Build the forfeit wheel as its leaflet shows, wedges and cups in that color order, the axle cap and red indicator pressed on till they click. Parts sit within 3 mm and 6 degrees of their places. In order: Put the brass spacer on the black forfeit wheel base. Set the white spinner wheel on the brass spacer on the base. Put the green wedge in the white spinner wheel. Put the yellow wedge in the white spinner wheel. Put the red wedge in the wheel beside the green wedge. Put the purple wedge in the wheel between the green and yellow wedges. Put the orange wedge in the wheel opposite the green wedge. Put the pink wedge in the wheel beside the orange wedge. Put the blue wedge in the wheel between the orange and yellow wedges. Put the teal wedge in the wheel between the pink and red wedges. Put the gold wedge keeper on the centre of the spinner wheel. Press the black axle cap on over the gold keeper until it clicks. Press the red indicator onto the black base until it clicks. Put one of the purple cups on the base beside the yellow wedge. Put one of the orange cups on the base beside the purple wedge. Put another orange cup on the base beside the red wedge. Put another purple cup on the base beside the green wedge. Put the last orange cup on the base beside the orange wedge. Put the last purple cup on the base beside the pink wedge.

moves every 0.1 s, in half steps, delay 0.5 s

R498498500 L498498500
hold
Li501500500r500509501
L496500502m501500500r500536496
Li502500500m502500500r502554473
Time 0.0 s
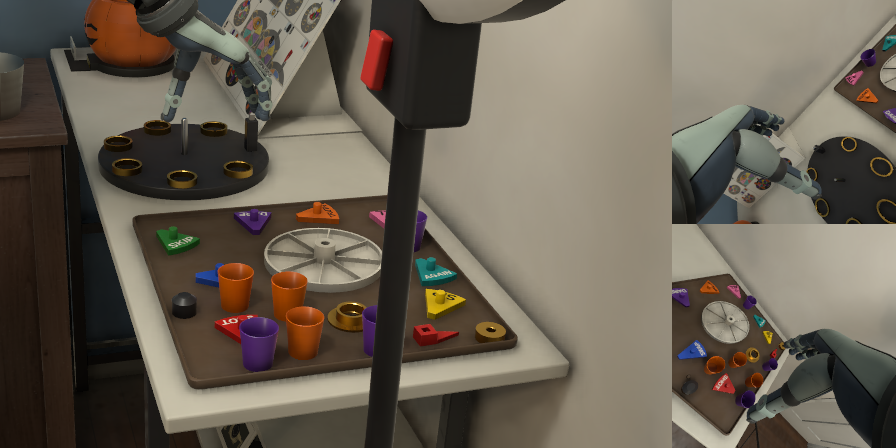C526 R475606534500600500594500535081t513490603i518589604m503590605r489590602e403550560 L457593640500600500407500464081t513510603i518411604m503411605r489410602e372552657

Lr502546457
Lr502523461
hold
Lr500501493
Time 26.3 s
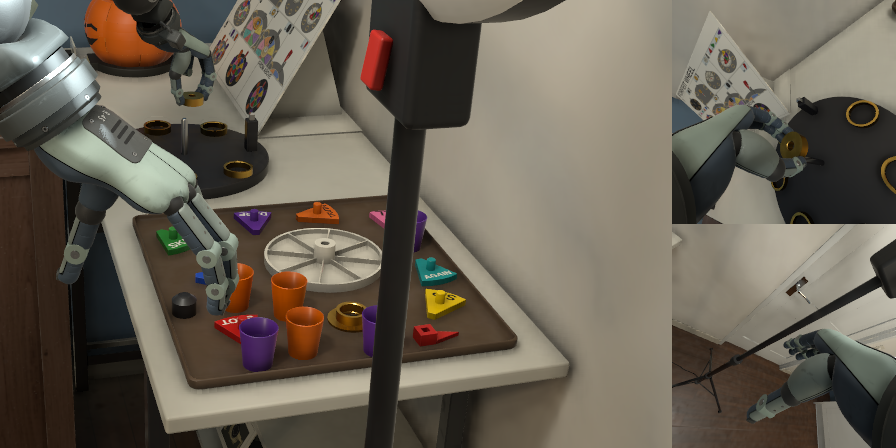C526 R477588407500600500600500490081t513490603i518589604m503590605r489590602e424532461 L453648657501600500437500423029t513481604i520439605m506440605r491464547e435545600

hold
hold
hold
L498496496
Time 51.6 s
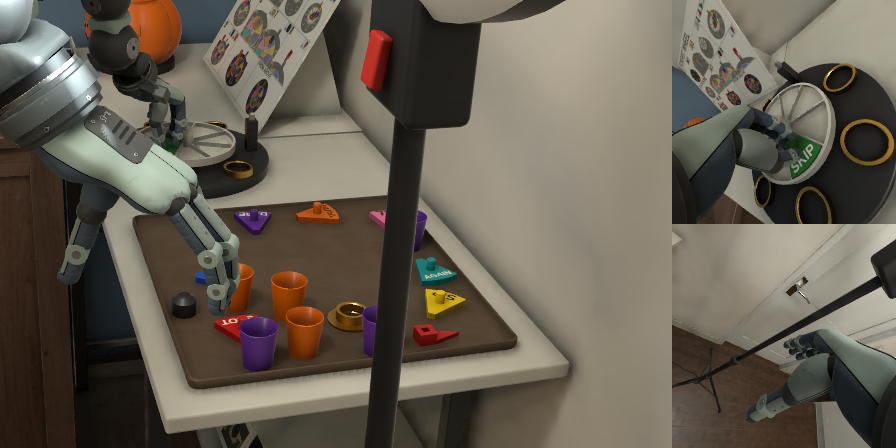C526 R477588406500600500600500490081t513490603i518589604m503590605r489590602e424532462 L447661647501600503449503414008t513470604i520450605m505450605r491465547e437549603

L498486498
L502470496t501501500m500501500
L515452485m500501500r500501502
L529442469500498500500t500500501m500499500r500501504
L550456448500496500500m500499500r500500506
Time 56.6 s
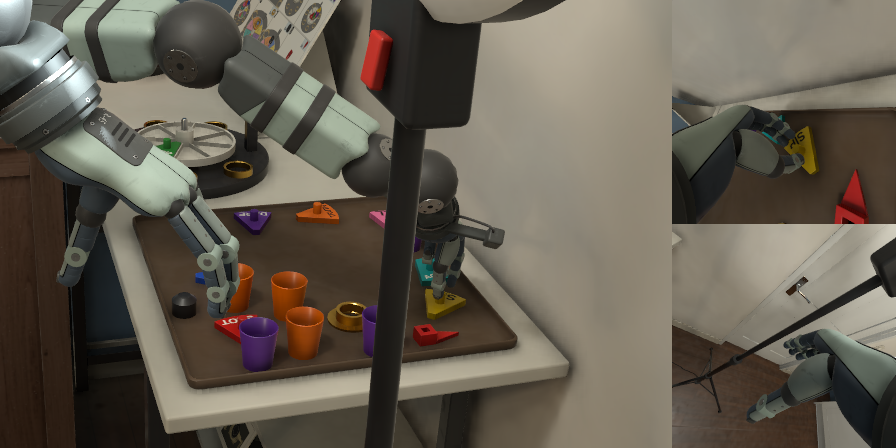C526 R477588406500600501600500490081t513490603i518589604m503590605r489590602e424532462 L545666551501600499468500405020t512477604i520444605m505444605r492466555e470588532

Lt500496499i499502499m500502499
Lt501490497i499504498m500504498r500500498
Lt502485494i498507497m499506496
Lm499506497r500500497
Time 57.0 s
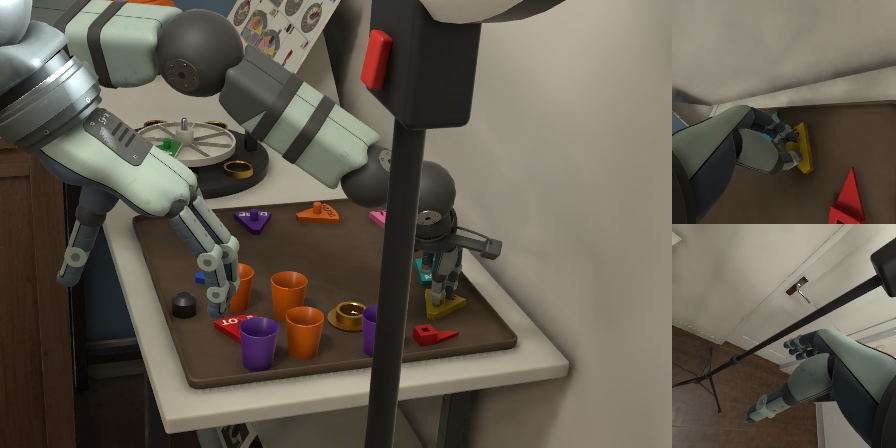C526 R477588406500600501600500490081t513490603i518589604m503590605r489590602e424532462 L545668551501600500467500405009t513472604i520450605m505450605r492466555e470589532

Lt501487495i498508498m499507497
Lr500500498
Li499508497r500500498
L498496502r500500498
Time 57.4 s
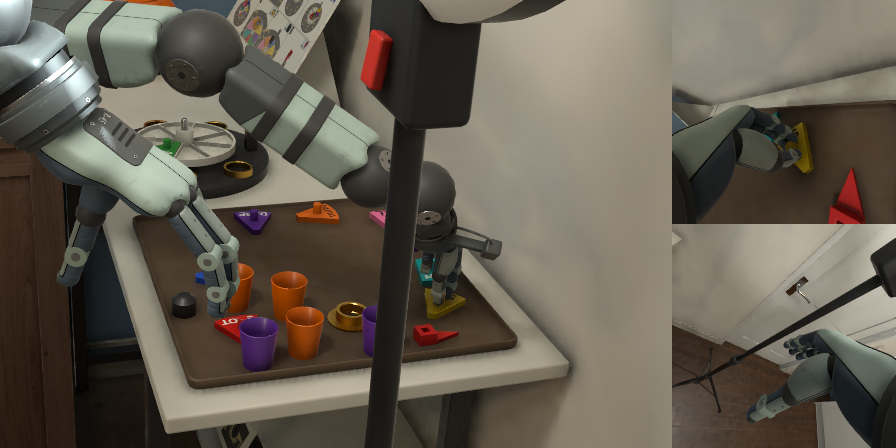C526 R477588406500600501600500490081t513490603i518589604m503590605r489590602e424532462 L545668551501600499467500405005t513469604i520452605m505452605r492466554e470589532

L498484502
L496468504r500500498
L483448517500506500500
L469436533500516500500
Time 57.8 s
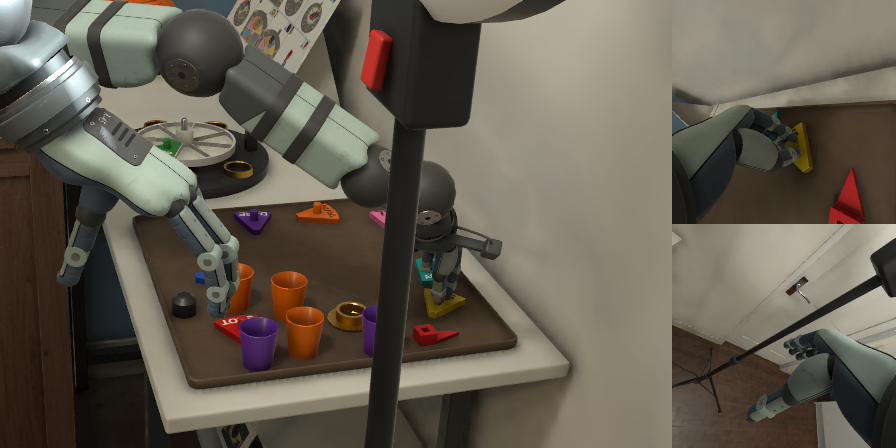C526 R477588406500600501600500490081t513490603i518589604m503590605r489590602e424532462 L545668551502600500468500405003t513468604i520452605m504452605r492466551e470589532

L452450554498526498500r500499498
L439474572498534498500
L433486579498536496500
L431490581498536496500
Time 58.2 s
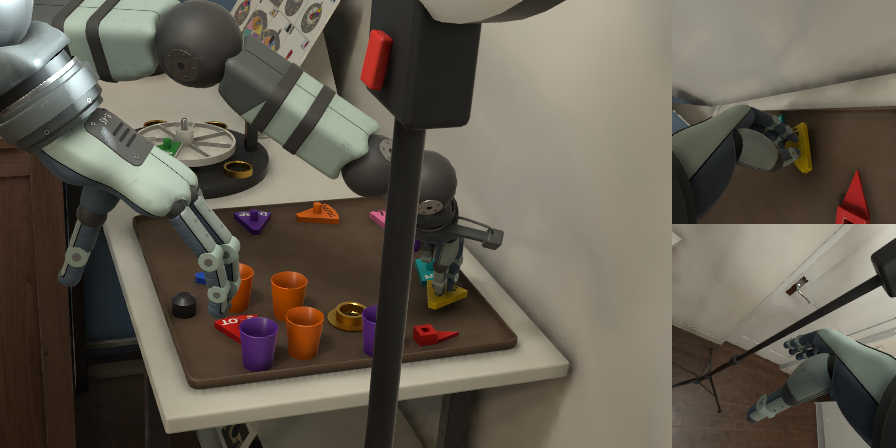C526 R477588406500600501600500490081t513490603i518589604m503590605r489590602e424532462 L544662552501600500466500406003t513468604i521453605m504453604r492466549e469583532

L431490579498536496500t500488495r500499499e476444547
L431490577498538496500
L431488577500538496500
L433490577500536496500
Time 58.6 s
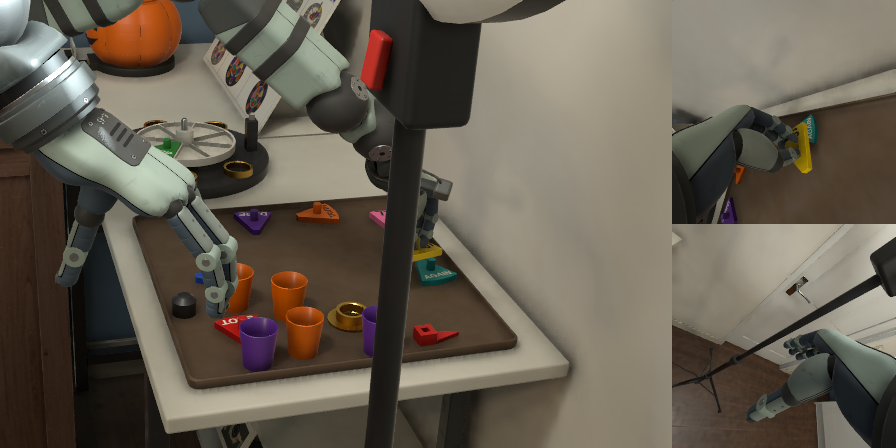C526 R477588406500600501600500490081t513490603i518589604m503590605r489590602e424532462 L531654568504600499443501418003t513468604i521453605m504453604r492465547e463561539

L433490579500536496500
L433490581500538494500
L433488579500538494500
L433490579502536496500
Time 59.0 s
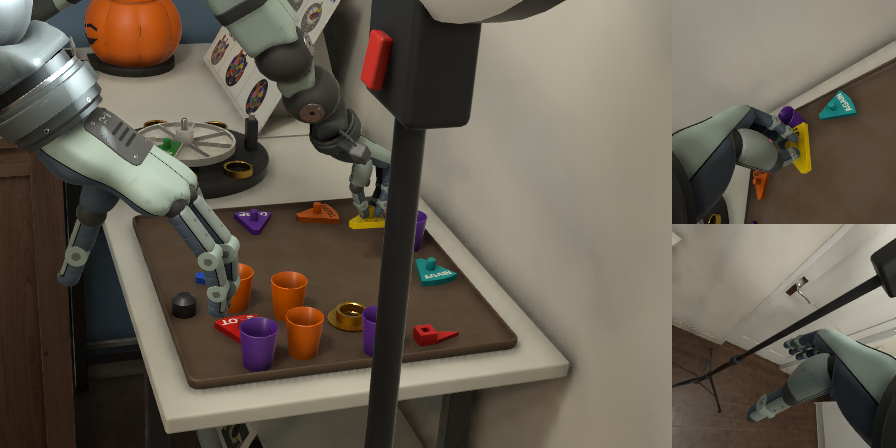C526 R477588406500600501600500490081t513490603i518589604m503590605r489590602e424532462 L519653583506600497425503434003t512468603i521453605m504453604r491465547e458550551

L433490579502538496500
L433490577502538494500
L433488577502538494500
L433490577502538494500e455522574
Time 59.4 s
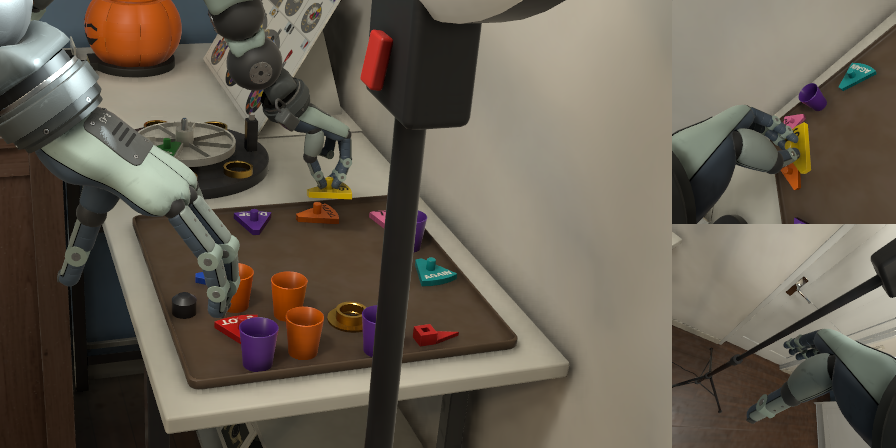C526 R477588406500600501600500490081t513490603i518589604m503590605r489590602e424532462 L505651600509600496410506456003t512468603i521453605m504453604r491465547e451544573

L435488577502538494500e470528561
L435488577504538494500e480536555
L435488577504538494500e478542557
L433490577502538494500e474550559
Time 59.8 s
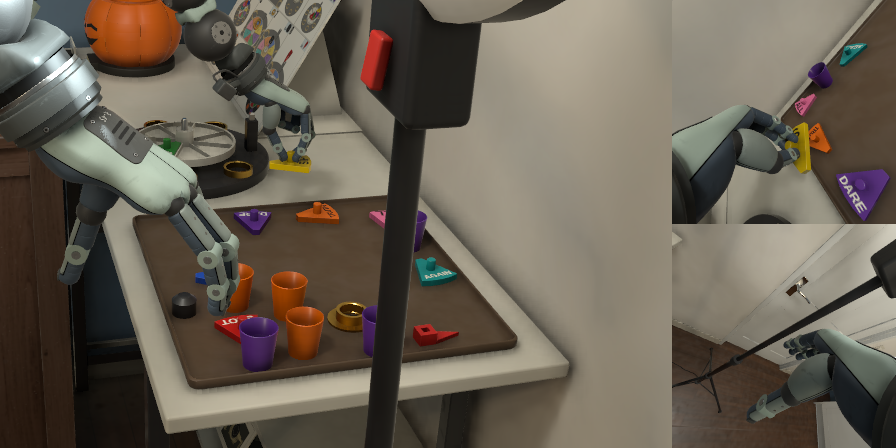C526 R477588406500600500600500490081t513490603i518589604m503590605r489590602e424532462 L490648619511599494402510485003t512468603i521453605m504453604r491465547e438545596

L433490577502536492500e459554564
L435496575502536492500
L446524558504530494500
L460552538504520498500
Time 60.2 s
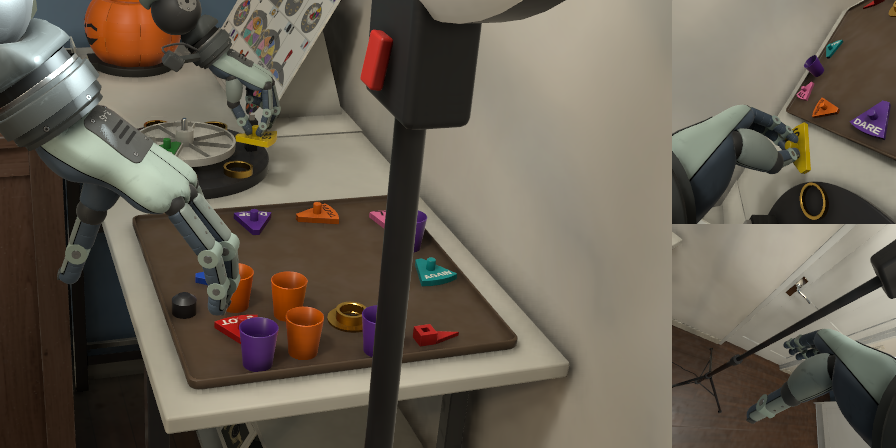C526 R477588406500600500600500490081t513490603i518589604m503590605r489590602e424532462 L478647634513599494401514510003t512468603i521453605m504453604r491465547e432551608

L481552519502510498500t502488496i497508497r500499500
L494538506
L498518498
L498504498
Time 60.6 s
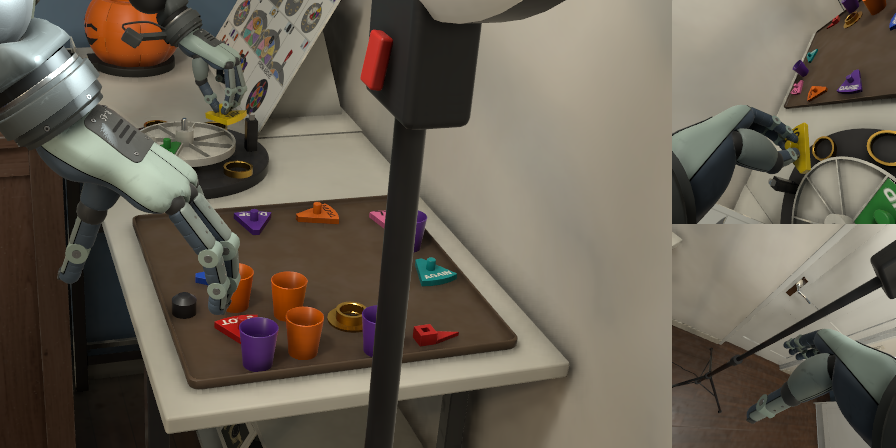C526 R477587407500600500600500491081t513490603i518589604m503590605r489590602e424532461 L465648649516598492408518535003t512468603i521453605m504453604r491465547e423564621

hold
hold
hold
hold
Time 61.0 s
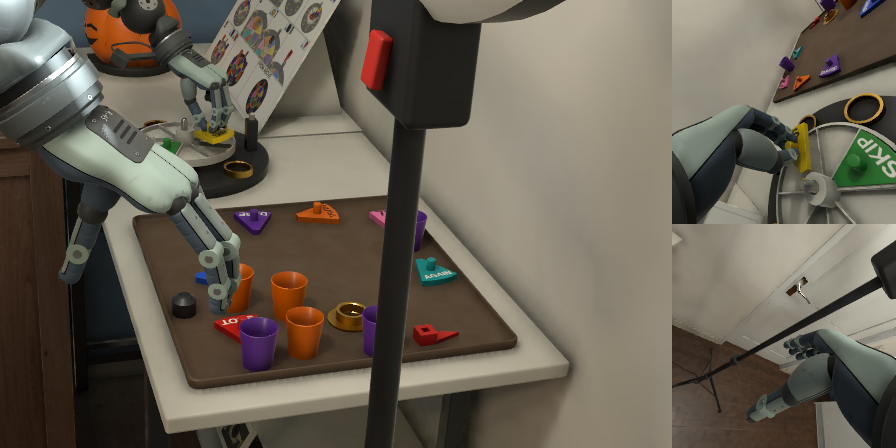C526 R477588406500600500600500490081t513490603i518589604m503590605r489590602e424532461 L463656652516598492410518539003t512469604i519452605m504453604r491464547e420572626

L500498496
L500498494
hold
hold
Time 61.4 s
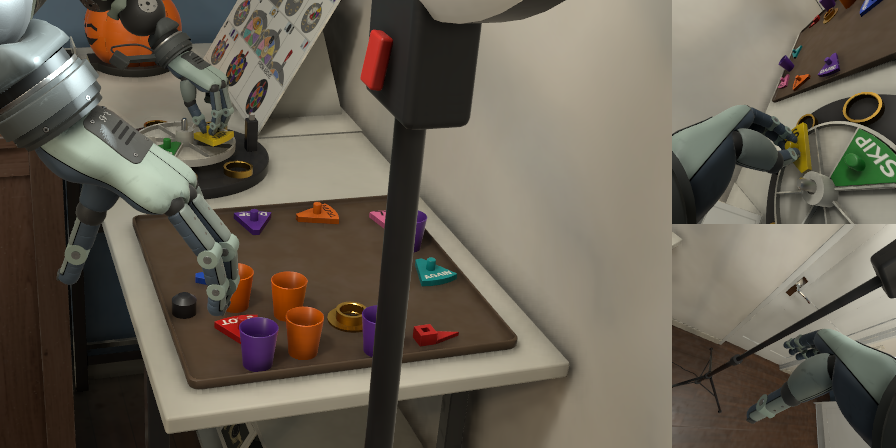C526 R477588406500600500600500490081t513490603i518589604m503590605r489590602e424532461 L463657652516598492410518539003t512469604i519452605m504453604r491464547e420572626

hold
L496502498500494498500
L494508498500488496500
L494510498
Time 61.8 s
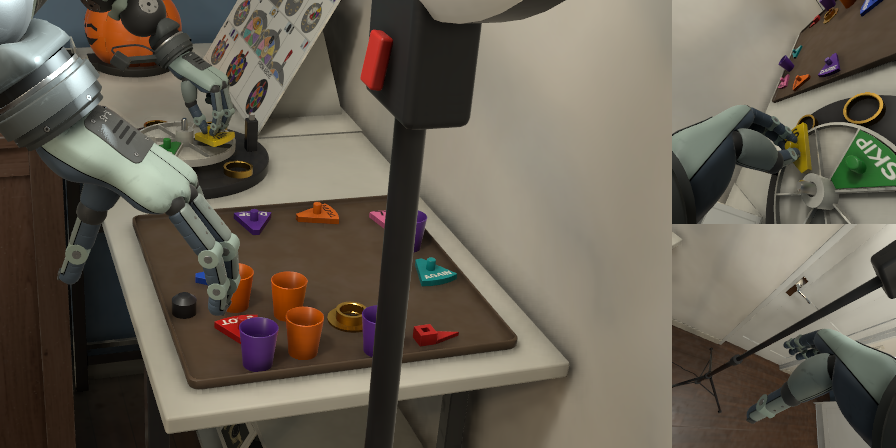C526 R477588406500600500600500490081t513490603i518589604m503590605r489590602e424532461 L463657652516598492410518539003t512469604i519452605m504453604r491464547e421572626

L494510500
L494508502502500502500
L494504502502500504500
L496500500504500508500
L498502498508500512500
